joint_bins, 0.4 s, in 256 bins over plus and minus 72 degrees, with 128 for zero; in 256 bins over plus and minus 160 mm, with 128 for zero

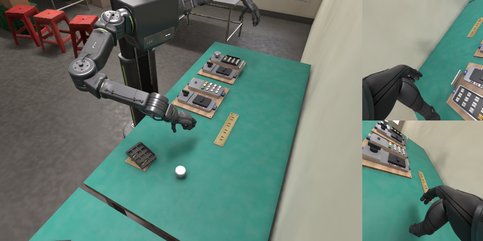R joints 73 57 -82 86 111 -55 -50, 546 -237 88, -1 4 -100, 39 92 4, 56, tips 13 5 104, 20 74 105, 5 74 105, -8 34 55, -18 33 50. L joints -64 63 91 126 89 -80 10, 328 464 265, 0 0 -100, -100 0 0, 81, tips 13 10 103, 18 -89 104, 3 -90 105, -11 -90 102, -24 -88 86. Torso joints 696. Base. Camera 985 -664 763, -51 48 -72, 69 73 0

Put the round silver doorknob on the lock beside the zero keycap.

130 120 129 99 124 130 137 179 128 128 128 128 128 128 128 128 128 128 128 128 128 128 128 128 128 128 128 128 128 128 255 128 128 128 128 128 128 128 128 128 128 128 128 128 128 128 128 128 128 128
